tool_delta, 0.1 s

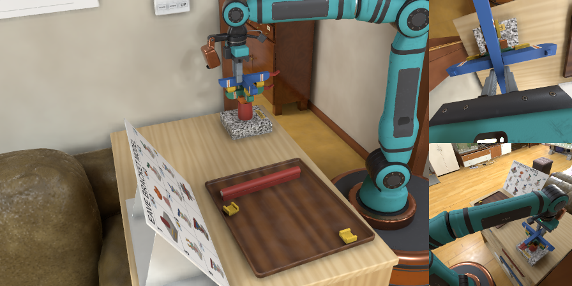R 46 566 1332, 0 100 0, 28 0 -96, 17. Camera 764, -3 53 85, 100 6 0

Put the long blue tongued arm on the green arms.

R500499505500500500492
